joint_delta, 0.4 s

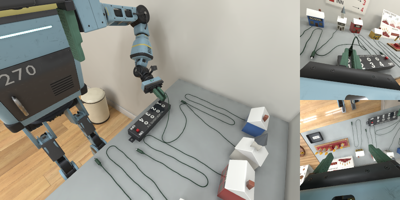R joints 124 17 -71 85 -71 115 -105, 428 -65 1284, 0 0 -100, 0 100 0, 110. L joints 27 85 -74 119 -82 -45 -33, 377 374 902, 93 -30 -21, -30 -95 3, 11. Torso joints 491. Base. Camera 662 -116 1390, -44 59 -67, 79 61 2

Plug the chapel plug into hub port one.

R501500500500500500501500 L677492313493497489505489
